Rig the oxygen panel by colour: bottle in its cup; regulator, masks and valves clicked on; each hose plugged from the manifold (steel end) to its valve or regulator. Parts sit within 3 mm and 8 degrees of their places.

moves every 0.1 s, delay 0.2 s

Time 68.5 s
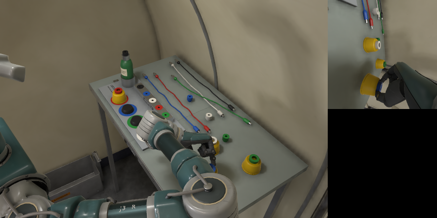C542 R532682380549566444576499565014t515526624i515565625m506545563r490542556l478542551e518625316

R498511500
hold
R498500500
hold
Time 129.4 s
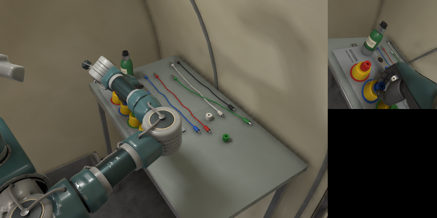C542 R463683463500600500556500583014t515532624i523560625m506562624r490543556l478542551e496635373

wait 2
Rt501514496i499494498m500493498
R499500498t500499500i500499500m500499500
Ri500501500m500501500
R500498498t500499500i500501500m500501500
R504490497t500498500i500502500m500502500
R512482494500501499500t500497500i500502500m500502500
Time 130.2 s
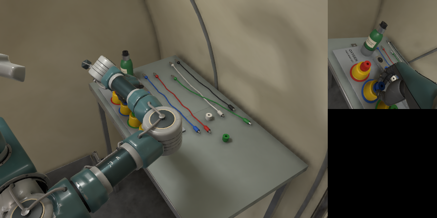C542 R463683463500600500556500583018t515530624i524562625m506564625r490543556l478542551e496635373

R528485487500504499500t500492500i499507500m500506500r500500503l500499503
R542495481500506500500t500494500i500507500r500499503
R552503478500507501500r500498507l501498506
R554504477500508500500m501502500r500499504
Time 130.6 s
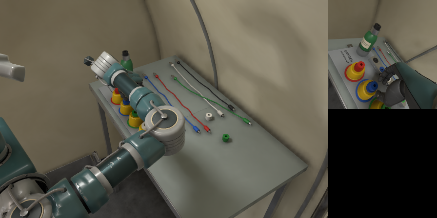C542 R468678460501600500558500582024t515527624i523565625m506567625r490543556l478541551e499632370

R554504476500508500500l500500503
R553503477500508500500r500500502l500500502
R553504477500507500500l500500502
R553504478499507499500r500500502
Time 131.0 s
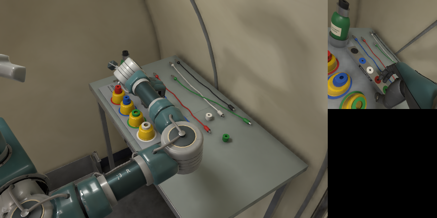C542 R490679451500600500566500575033t515523624i524571625m506571625r490541562l479540557e508633356

R553504478499508499500r500500502
R552503478500508500500l500500501
R553504477500508500500
R553504477500508500500r500499501
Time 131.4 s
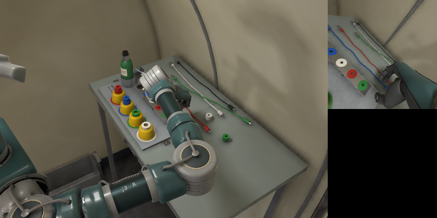C542 R512681441500600499573500568034t515522624i524571625m507571625r490541564l478540559e514635343

R553503478500508500500
R552503478500507499500
R549504479500507499500
R544506481500506500500
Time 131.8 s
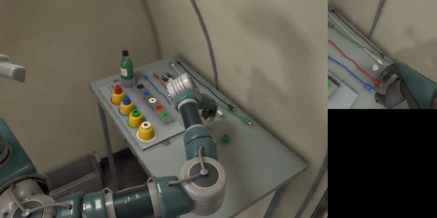C542 R534683432499600500581501559034t515522624i524571625m507571625r490540566l478539560e517636333

R533508486500504500500
R521510490
R509507495500501499500
hold
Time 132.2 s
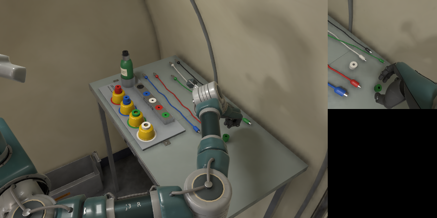C542 R552685423499600500585501553034t515522624i524571625m507571625r490540566l478539560e518638328

hold
R498500501
hold
R499505501
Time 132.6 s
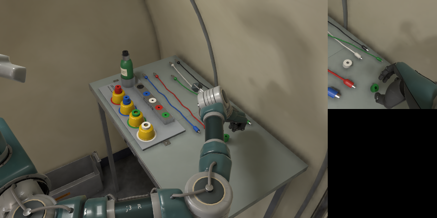C542 R555687422500600500585500552034t515522624i524571625m507571625r490540566l478539560e518639327

R498513502
R498519502
R498519501
R499514500
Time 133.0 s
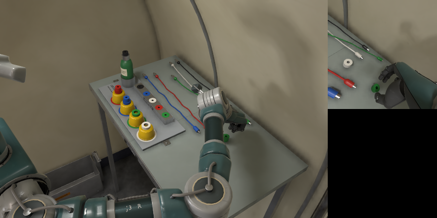C542 R555690422500600500585500552034t515522624i524571625m507571625r490540566l478539560e518640327

hold
hold
hold
hold
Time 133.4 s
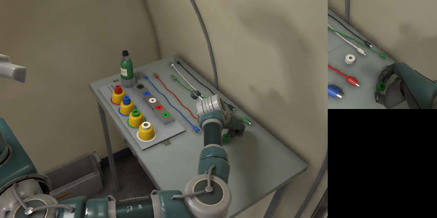C542 R555696423500600500585500552034t515522624i524571625m507571625r490540566l478539560e518643328

hold
hold
R498499500
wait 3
Rt500505500i500495500m500494500
Rt500511500i500490500m500490500
Rt501503500i500498500m500498500
Ri500499500m500499500
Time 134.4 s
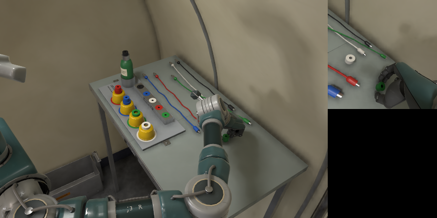C542 R555696423500600500585500552029t515525624i524569625m507568625r490540566l478539560e518643328

Rt500498500i500496500m500499500
Rt500505499i500495499m500495499
Rt500511498i499493499m499493498r500500497l501500498
Rt500503500i500498500m500497500r500500501l501500500
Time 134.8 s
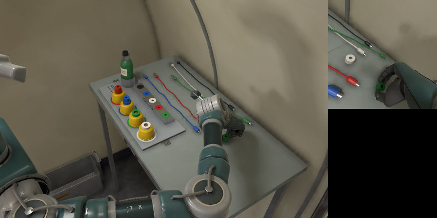C542 R555696423500600500585500552022t515527624i524564626m507565626r490540566l478539560e518643328

Ri500499500m500498499r500500501
Rt500506498i500496499m500495498r500501499l500500499
Rt501513496i499494498m499493497r500500497l500500497
Ri499495498
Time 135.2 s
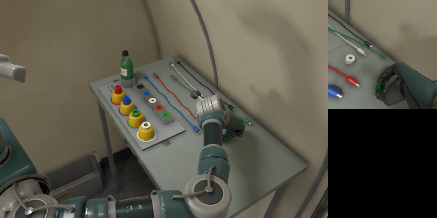C542 R555695423500600500585500552018t515529624i524560625m506563625r490540566l479539559e518643328

Rt500513496i499494498m500492497r500500497l501500498
Rr500500497l501501498
Rt500512497l501501498
Rr500500497l500500498
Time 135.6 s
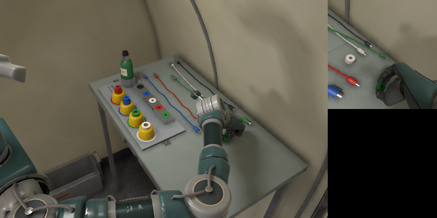C542 R555696423500600500585500552015t516531624i524559625m506562625r490540562l479540556e518643328

Rl500500498
R498497500t501516495i499494498m499492497r500501497l500500498
R496487501t502525491i498490497m499488495l500501498
R491476502t502526490i498489496m499487494
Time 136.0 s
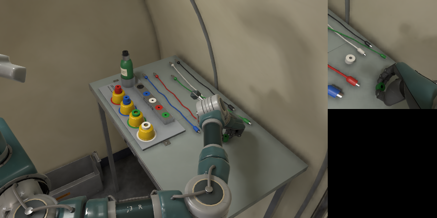C542 R554696423500600500585500552015t515530624i524559625m507562625r491540559l479540553e518643328

R475472507500501500500t502526490i498488496m499486494r499501499l500501499
R458476511500503500500i498487495m499485494l500501499
R446482514500504500500r499501499
R443488515500504500500
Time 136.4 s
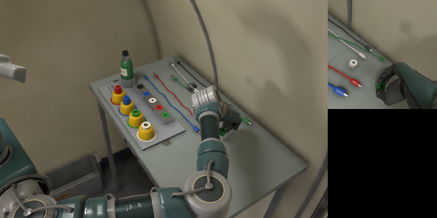C542 R548687425500600500586500551014t516532624i524559625m506562625r490541557l479541552e518639328

R442491516500503500500
R442492516500503500500r500501499
R441492515500504500500
R441492515500504500500
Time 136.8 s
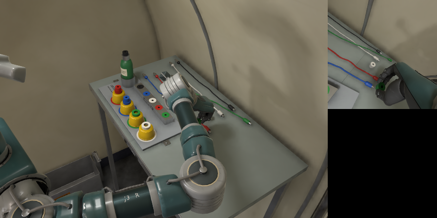C542 R526682431500600500588500547014t516531624i524558625m505561625r490542556l478542551e517636335

R441492516500503500500
R441492516499503501500
R442491516499504501500
R442491515500504500500
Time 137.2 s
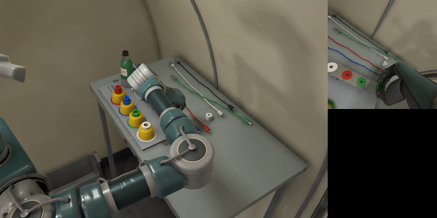C542 R503679438500600500591499542014t516531624i524558625m505561625r490542556l478542551e512633348

R445493515500503500500e475490536
R450496513500503500500e475485531
R462501510e479492525
R473505507t501526489r500501500e486501517
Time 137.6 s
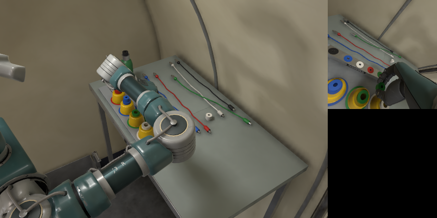C542 R481676445500600500593500537013t516531624i524558625m505561625r490542556l478542551e503630363

R487506503e493504509
R495502501
hold
hold
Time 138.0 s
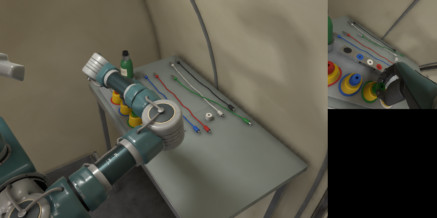C542 R472678447500600500593500536013t516532624i524558625m505562626r490543556l478542551e497628371

R500503499
R501507498499500500500
R503508498
R503506498
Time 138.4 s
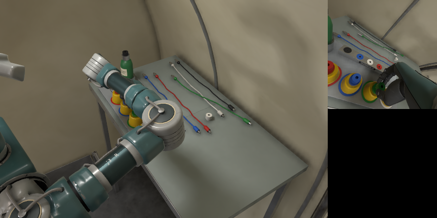C542 R472678447500600500593500536013t516532624i524558625m505562626r490543556l478542551e497628371

R501504499t500525490m500485493
R499504499
R498505499
R498506499
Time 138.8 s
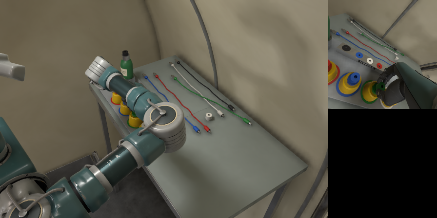C542 R473681447500600499593500536013t515532623i524558625m506562626r490543556l478542551e498629370

hold
hold
hold
R498509499
R498514499
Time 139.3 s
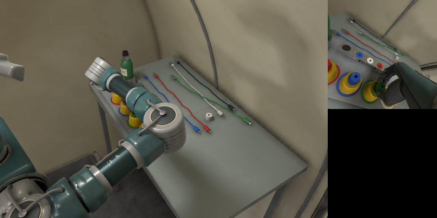C542 R473681447500600499593500536013t515532623i524558625m506562626r490543556l478542551e498629370

R498517499
R498519498t503526490m499486494
R498519498
hold
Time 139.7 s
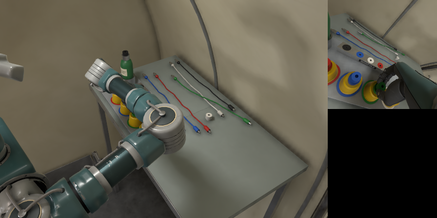C542 R473682447501600500593499536013t515532623i524558624m506562625r490543556l478542551e498630371

R498511498
R498505499
R499501499
R499499499
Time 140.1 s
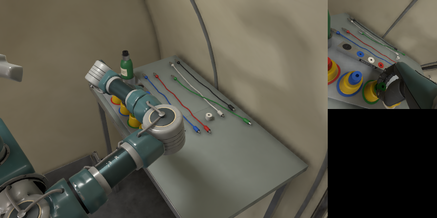C542 R473684447501600500593499536013t515532623i524557624m505561624r490543556l478542551e498631371

R499498498
hold
hold
R499500499t502520493i498492497m500489496
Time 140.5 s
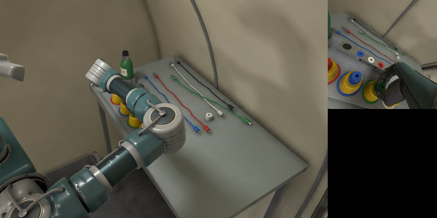C542 R473683447500600499593500536013t515531624i524557624m505562625r490543556l478542551e498630371

Rt501507498i499497499m500496499
Rt500499500i500501500m500501500
R500498499t500499500i500501500m500501500
R503489499t500498500i500502500m500502500
R510481500t500498500i500502500m500502500
R527479501t500496500i500507500m500505500r500499501l500499501
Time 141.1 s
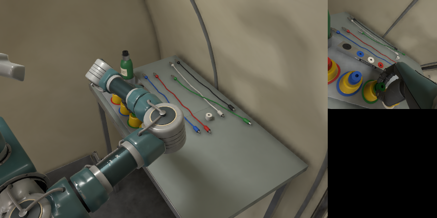C542 R473683447500600499593500536017t515529624i524559625m505563625r490543556l478542551e498630371

R542485502t500495500i500510501m500506500r500500503l500500503
R553491503m501505499r500498506l501498505
R556494503m501503500r500499503l500499503
R556497503r500498506l501498505
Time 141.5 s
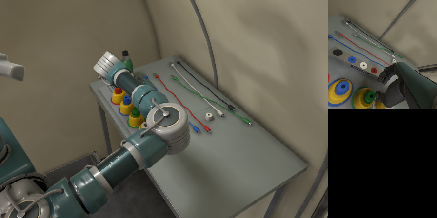C542 R483676447500600499593501536026t515525624i524565625m505568625r490542557l478541552e501626366

R555498504r500499505
R555501504l501499503
R555504504501500500500i499501500l500500502
R554509503
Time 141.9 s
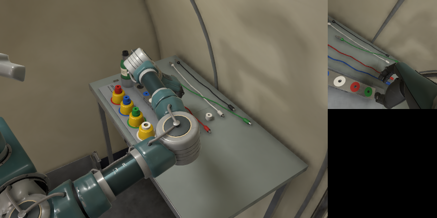C542 R506674448500600499593501536033t515523624i524570626m506571625r490540564l479539558e506627359

R553513503
R547519504
R539522503
R527523502
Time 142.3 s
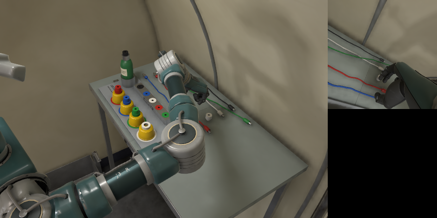C542 R529678449499600500593501536033t515523624i523571626m506571625r490540566l479539560e508630356

R516519501
R506512501
hold
hold
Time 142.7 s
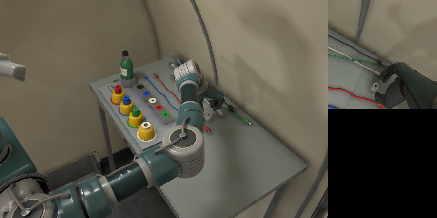C542 R542686449499600500593501536033t515523624i523571626m506571625r490540566l479539560e508635357

hold
hold
R500509502
R500517503
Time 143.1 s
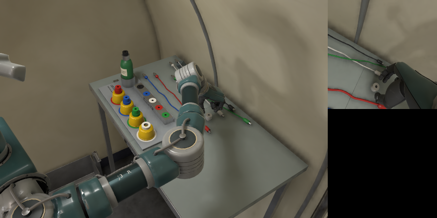C542 R542688450500600500593500536033t515523624i523571626m506571625r490540566l479539560e508636357

R500521503
R500516501
R499510500
hold
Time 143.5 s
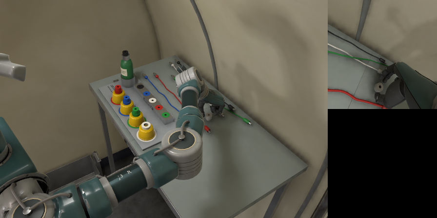C542 R543694451500600500593500536033t515523624i523571626m506571625r490540566l479539560e507639358

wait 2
Rt500505501i500494500m500495500
Rt500510501
Rt500510500i500494500m500495500
Rt500506500i500494500m500495500
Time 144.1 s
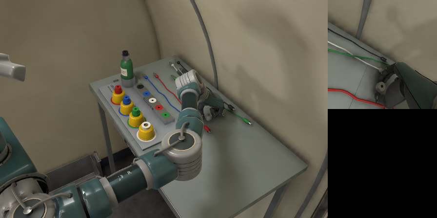C542 R543696451500600500593500536032t515523624i523570626m506570625r490540566l479539560e507640359

Rm500495500
Rt500505498i500497499m500498499
Rt501512496i500497498m500497498r500500497l500500497
Rt501514495i500497498m500496497l501500497
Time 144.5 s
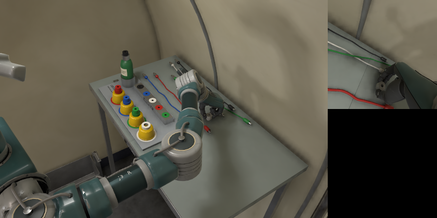C542 R543696451500600500593500536018t515531625i523562626m506564626r490540566l479539560e507640359

Rt501513496i499495498m500494497r500500497
Ri499494498m500493497r500500497l501501497
hold
Rr500500497
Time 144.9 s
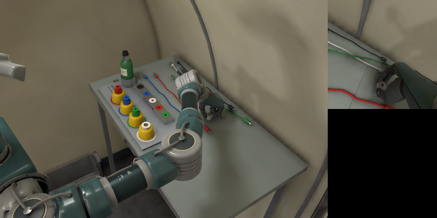C542 R543696451500600500593500536015t515534624i524563625m506565625r490540563l479539557e507640359

Rr500500497l500500498
R498498499t501515495i499493498m499492497l500500498
R495490498t502524491i498488496m499487495r500501498l500500498
R490481497t502525490r500501498l500501498
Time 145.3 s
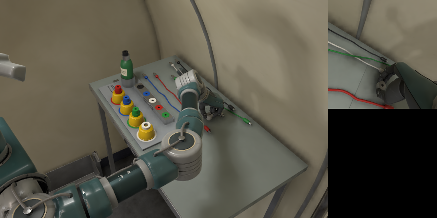C542 R543696451500600500593500536015t515534624i524562625m506565625r490540560l479540554e507640359

R477477492i498488496
R464479487t502525489i498488496m500487494r499501498e507492486
R454483484l500501499e507494485
R451486483m500486494r499501499e505494489
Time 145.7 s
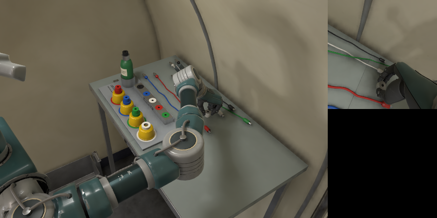C542 R539690449500600500593500536014t515534624i524562625m506565625r490541557l478541552e509637356

R449489482e503491492
R449488483
R449489482
R449489482500500500500
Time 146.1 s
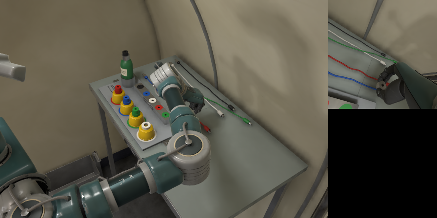C542 R521684443500600500593500536014t515535624i524562625m507565625r490542556l478542551e511633351

R449489482
R450489483
R453490485
R458493486
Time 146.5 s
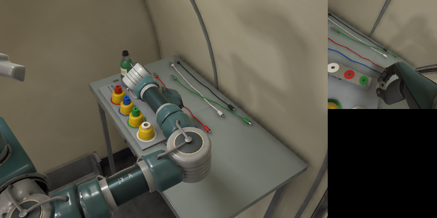C542 R501680436500600501593500536014t515535624i524562625m507565625r490542556l478542551e511630350

R468500490
R478504493e496497506
R488505496e497497504
Re499497501
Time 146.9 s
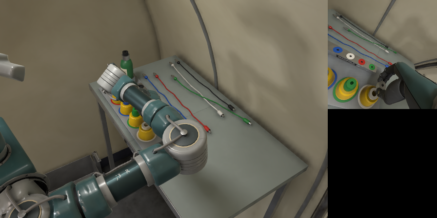C542 R484677431500600501593500536014t515535624i524562625m507565625r490542556l478542551e509627354

hold
hold
hold
hold
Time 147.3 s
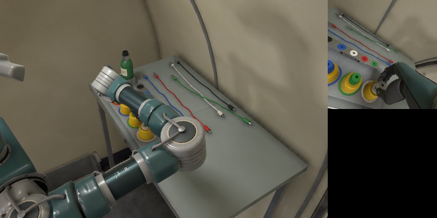C542 R482678430500600500593500536014t515535624i524562625m507565625r490542556l478542551e508626355

R498504500499500499500
R498507499498500498500
R499508499
R500505499
R500505499
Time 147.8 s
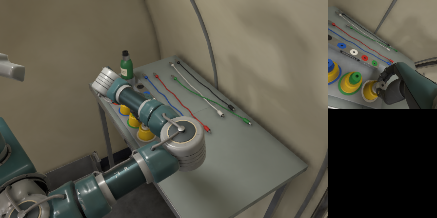C542 R482680430501600499593500536014t515535624i524562625m507565625r490542556l478542551e508627355

R500505500
R499505500500500499500t503524490r500501500
R499506500
hold
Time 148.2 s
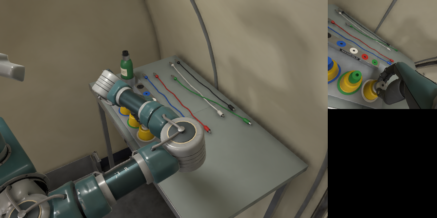C542 R482681430501600499593499536014t515535623i524562625m507565625r490542556l478542551e508627355

hold
R498511500
R498515499
R498520499t503525490m499487495
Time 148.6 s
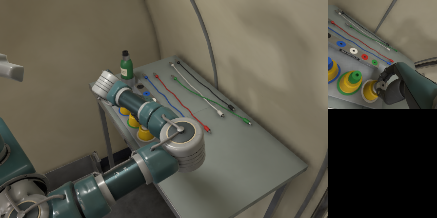C542 R482681430502600499593498536014t515535623i524562625m507565625r490543556l478542551e508627355

R498523499
R498524499
R498523500498500501500
R498513499
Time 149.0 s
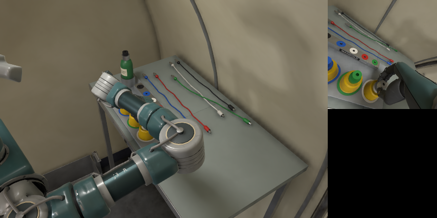C542 R482682429503600500593497536013t514536622i524563625m506567625r490543556l478542551e508628356

R498508499
R499504500
R498500500
hold
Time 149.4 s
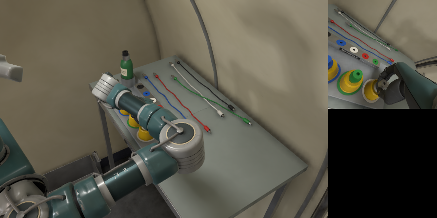C542 R482684430503600499593497536014t514536623i524563625m506567625r490543556l478542551e508629356

R498501499
hold
hold
hold
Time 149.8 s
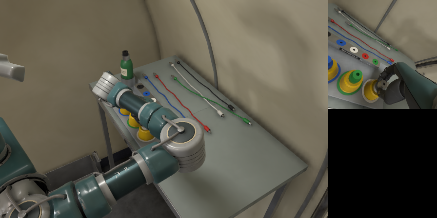C542 R482683430502600499593498536014t514536623i524563625m506567625r490543556l478542551e508628356

R498508500
R498513500
R497518500
R497521500
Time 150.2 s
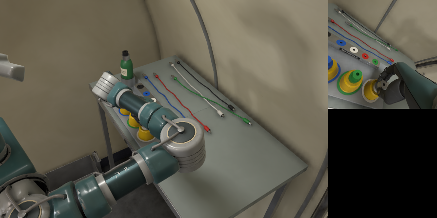C542 R482683429502600499593498536014t515536623i524562625m506566625r490543556l478542551e508628356

R497521499
hold
R498515500
R498509500
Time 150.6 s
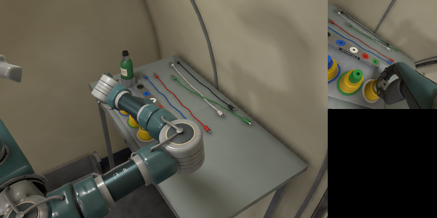C542 R482684429504600500593496536014t514535623i524562625m506566624r490543556l478542551e508629356

R498504500
R498500500
R498499499
hold
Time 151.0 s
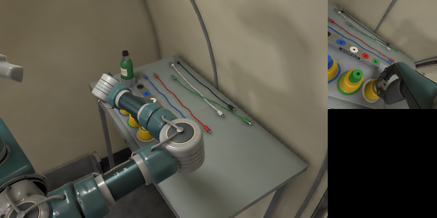C542 R482684430503600499593498536014t514535623i524562625m506566624r490543556l478542551e508628356

hold
R498501500
hold
hold
